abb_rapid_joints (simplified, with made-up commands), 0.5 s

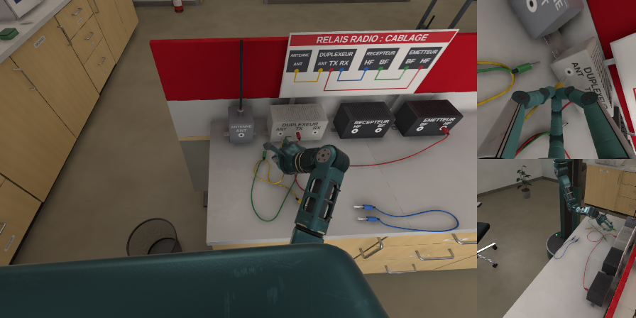R joints -62 30 88 46 -99 32, 231 574 55, 3 84 -54, 88 24 42, 3, tips 0 -11 152, 6 3 150, -9 5 152. Torso joints 626. Base. Head 86 52. Camera 35 75 653, 4 61 -79, 100 -7 0
MoveAbsJ [-62.5,29.7,87.6,45.7,-98.8,31.7], v10, fine, tool0;
g_MoveTo 2.7;
Set_thumb [0.0,-11.2,152.5];
Set_index [6.0,3.5,150.1];
Set_middle [-9.4,5.4,151.8];
Set_torso [625.5];
Set_base [0.0,0.0,0.0];
Set_head [85.9,52.1];

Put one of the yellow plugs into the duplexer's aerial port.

MoveAbsJ [-63.5,31.4,83.9,45.2,-95.7,30.6], v40, fine, tool0;
g_MoveTo 0.2;
Set_thumb [0.0,-7.4,150.3];
Set_index [5.3,3.7,149.8];
Set_middle [-5.7,3.3,149.8];
Set_head [85.7,52.1];
